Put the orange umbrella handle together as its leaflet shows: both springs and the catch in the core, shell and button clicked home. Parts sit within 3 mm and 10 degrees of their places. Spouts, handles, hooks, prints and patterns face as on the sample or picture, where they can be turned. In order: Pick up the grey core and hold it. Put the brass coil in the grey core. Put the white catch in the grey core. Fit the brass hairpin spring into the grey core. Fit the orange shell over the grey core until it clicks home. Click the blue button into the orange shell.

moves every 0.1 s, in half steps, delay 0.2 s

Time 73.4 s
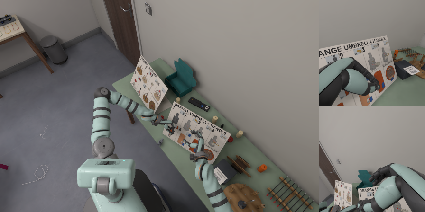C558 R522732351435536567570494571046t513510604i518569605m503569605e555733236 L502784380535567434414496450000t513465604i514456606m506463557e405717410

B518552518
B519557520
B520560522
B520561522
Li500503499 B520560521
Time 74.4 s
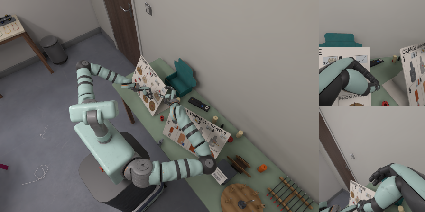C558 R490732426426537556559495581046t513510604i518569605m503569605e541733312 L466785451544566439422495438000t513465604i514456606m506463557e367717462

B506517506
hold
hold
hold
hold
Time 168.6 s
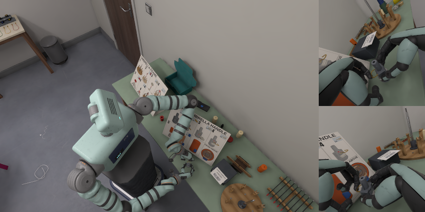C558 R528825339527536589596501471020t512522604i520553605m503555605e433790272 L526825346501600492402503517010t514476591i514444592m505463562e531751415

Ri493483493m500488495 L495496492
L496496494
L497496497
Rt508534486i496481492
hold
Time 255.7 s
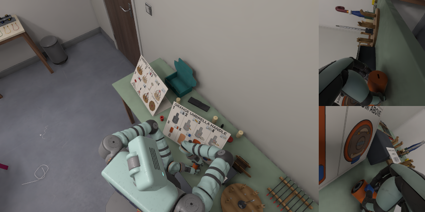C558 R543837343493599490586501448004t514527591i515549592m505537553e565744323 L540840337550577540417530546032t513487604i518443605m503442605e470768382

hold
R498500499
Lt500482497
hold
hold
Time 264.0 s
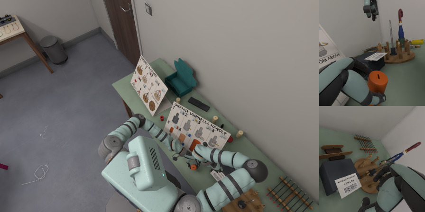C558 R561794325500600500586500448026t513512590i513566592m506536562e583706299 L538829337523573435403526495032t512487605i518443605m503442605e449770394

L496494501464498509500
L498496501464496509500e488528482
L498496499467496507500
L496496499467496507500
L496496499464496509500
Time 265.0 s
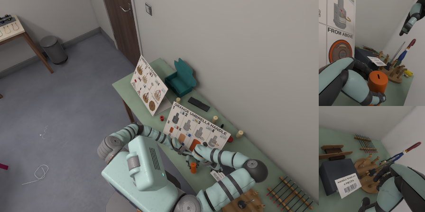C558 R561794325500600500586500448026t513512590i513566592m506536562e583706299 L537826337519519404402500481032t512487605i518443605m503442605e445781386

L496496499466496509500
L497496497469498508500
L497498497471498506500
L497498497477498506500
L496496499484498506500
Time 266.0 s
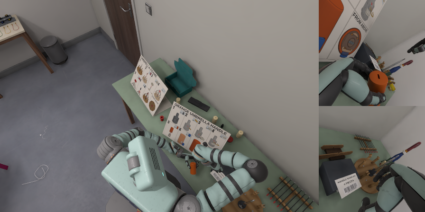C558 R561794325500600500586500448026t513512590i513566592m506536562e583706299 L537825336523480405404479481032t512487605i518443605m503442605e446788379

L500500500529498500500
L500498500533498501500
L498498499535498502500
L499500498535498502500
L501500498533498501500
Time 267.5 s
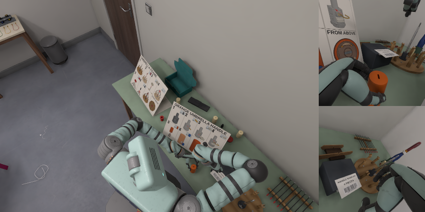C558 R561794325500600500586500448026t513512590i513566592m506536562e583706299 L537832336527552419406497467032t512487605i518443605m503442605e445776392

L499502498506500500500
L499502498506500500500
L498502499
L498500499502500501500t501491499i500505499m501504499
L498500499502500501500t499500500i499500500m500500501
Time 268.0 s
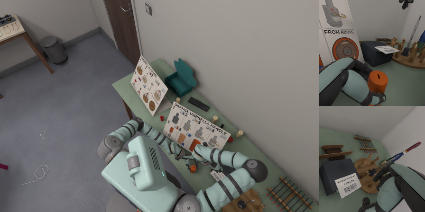C558 R561794325500600500586500448026t513512590i513566592m506536562e583706299 L537834336527558423406499467032t512487605i518443605m503442605e446776391

Lt499501500i500499500m500499500
Lt499501500i500498500m499498500
Lt499501500i500498500m500497500
Lt499502500i500497500m500497500
Lt500507500i500489500m500490500
Lt500506500
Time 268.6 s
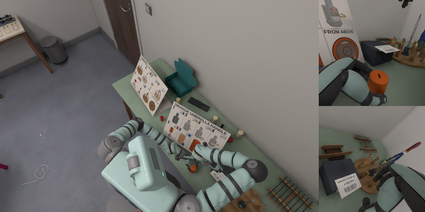C558 R561794325500600500586500448026t513512590i513566592m506536562e583706299 L537834336526559423406499467037t513490605i518441605m503440605e446775391

Lt500502500
Lt500498500m500497500
hold
hold
L495488511
L492480523
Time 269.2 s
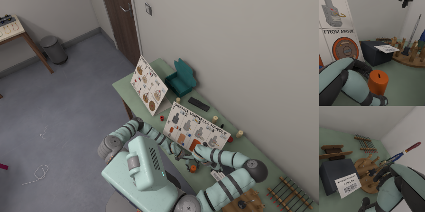C558 R561794325500600500586500448026t513512590i513566592m506536562e583706299 L537834336526559423406499467050t512493605i518430605m503430605e446776391

L492480527502504499500
L497486524504508499500
L504496516506510500500
L508504508509512498500
L511508505511512499500
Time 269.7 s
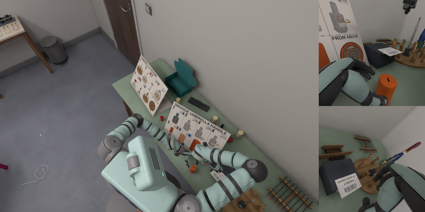C558 R561794325500600500586500448026t513512590i513566592m506536562e583706299 L536831342524560424404500471049t513492605i518430605m503430605e446770395

L512510503511512499500
L512510503511514499500
L512508503511514499500
L510510503509512498500
L511508505509512498500
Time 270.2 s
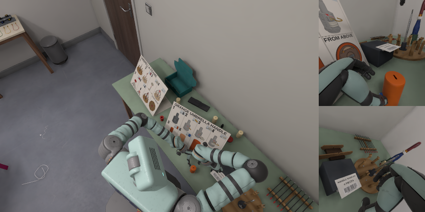C558 R561794325500600500586500448026t513512590i513566592m506536562e583706299 L540835343515567427402504483049t513492605i518430605m503430605e453767394

L512508503511512499500
L510508503511512499500
L510510503511512499500
L510510503509512498500
L508504500507510498500
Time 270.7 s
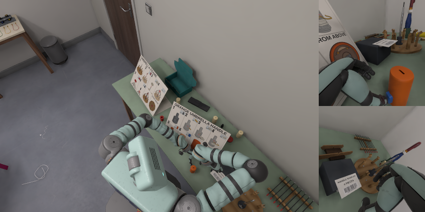C558 R561794325500600500586500448026t513512590i513566592m506536562e583706299 L543838345508573432400506495049t513492605i518430605m503430605e460765391

L505502497506506500500
L502500492
L499498489
L498496491
L498496493
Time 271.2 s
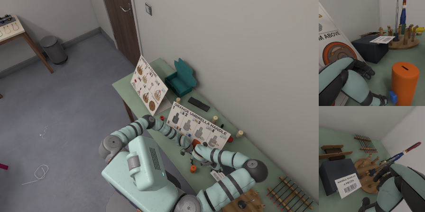C558 R561794325500600500586500448026t513512590i513566592m506536562e583706299 L545840344504577436400507502049t513492605i518430605m503430605e465764389

L498496499
L498498508
L497498510
L497496510
hold
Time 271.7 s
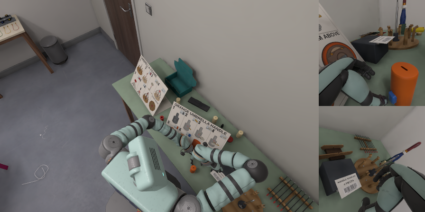C558 R561794325500600500586500448026t513512590i513566592m506536562e583706299 L545840344504577436400507502049t513492605i518430605m503430605e465764389

hold
L498498499500502500500
hold
hold
L498496493
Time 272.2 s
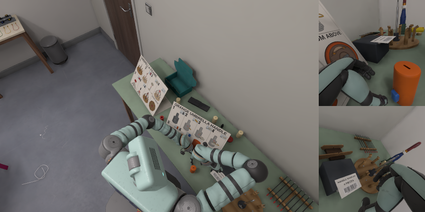C558 R561794325500600500586500448026t513512590i513566592m506536562e583706299 L545840345503577436400507503049t513492605i518430605m503430605e465764389

L497496487
L497496487
L499496489
L498498491
L497496495
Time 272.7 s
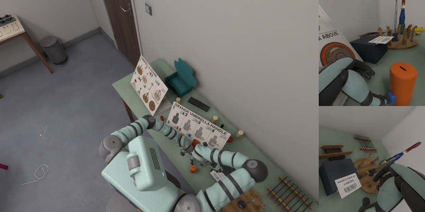C558 R561794325500600500586500448026t513512590i513566592m506536562e583706299 L545840343503577436400507503049t513492605i518430605m503430605e465764388

L492490508
L482484518
L468472524
L455458527
L443450525
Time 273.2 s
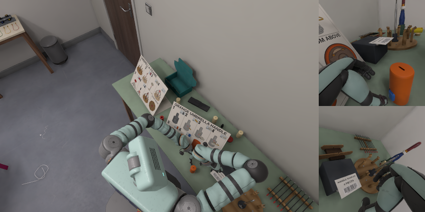C558 R561794325500600501586500448026t513512590i513566592m506536562e583706299 L542838345503577436400507503049t512492605i518430605m503430605e464763390

L437446524
L434444521
L436444519
L443452517
L453460514
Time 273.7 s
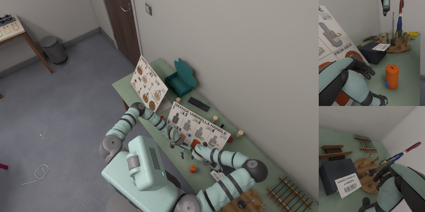C558 R561794325500600500586500448026t513512590i513566592m506536562e583706299 L526824352504577436400507502049t512492605i518430605m503430605e450750403

L466470509
L479480507
L489490503
hold
hold
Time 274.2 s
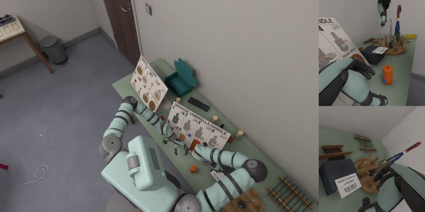C558 R560794325500600500586500448026t513512590i513566592m506536562e583706299 L517816355504577436400507503049t512492605i518430605m503430605e440741409

hold
hold
hold
hold
hold
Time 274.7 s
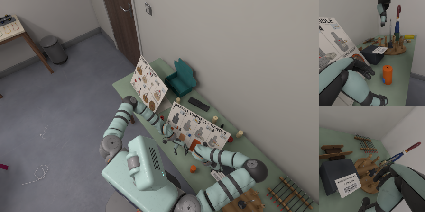C558 R561794325500600500586500448026t513512590i513566592m506536562e583706299 L517816355503577436400507503049t512492605i518430605m503430605e440741409

hold
hold
hold
hold
hold
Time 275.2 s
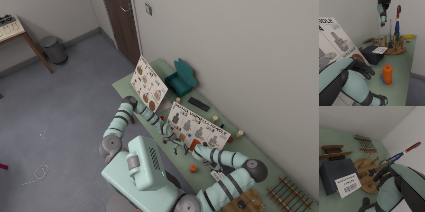C558 R561794325500600500586500448026t513512590i513566592m506536562e583706299 L517816355503577436400507503049t512492605i518430605m503430605e440741409

done
